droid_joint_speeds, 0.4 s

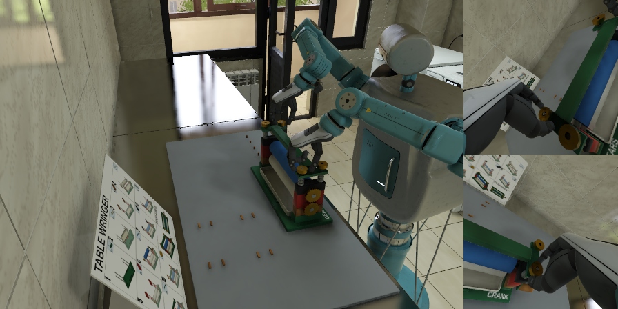R joints 151 34 -113 124 92 -85 105, 451 -152 212, 0 0 -100, 93 -37 0, 19, tips 15 23 124, 15 71 125, 6 44 70. L joints 130 47 -96 113 88 -70 47, 511 148 212, 0 0 -100, -92 38 1, 19, tips 15 -23 125, 15 -70 125, 7 -43 69. Torso joints 239. Base. Camera 889 865 713, -21 -84 -50, -97 25 -2

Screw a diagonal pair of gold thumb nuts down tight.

[-0.12, 0.48, 0.11, 0.11, -0.09, 0.54, -1.25, 0.88, 0.000, 0.013, 0.000, 0.000, -0.016, 0.000, 0.000, 0.000, 0.007, 0.19, -0.33, -0.18, 0.03, -0.22, -0.56, 1.37, 0.89, 0.001, -0.016, 0.000, 0.000, 0.011, 0.001, -0.002, 0.000, 0.007, 0.000, 0.000, 0.000, 0.000]
